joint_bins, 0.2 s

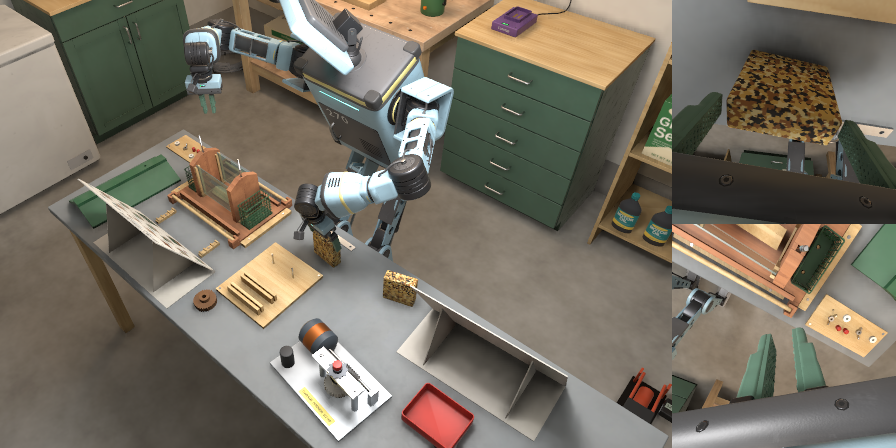R joints 135 73 -89 116 -75 106 2, 402 -374 317, 0 0 -100, 69 -73 0, 17. L joints 123 35 -118 101 -73 76 53, 440 187 100, -26 3 -96, -11 -99 0, 110. Torso joints 432. Base. Camera 1317 1075 1440, -50 -48 -72, -67 74 -3

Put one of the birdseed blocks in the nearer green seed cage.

128 128 128 128 128 128 128 40 127 128 128 127 128 128 127 255 128 128 128 128
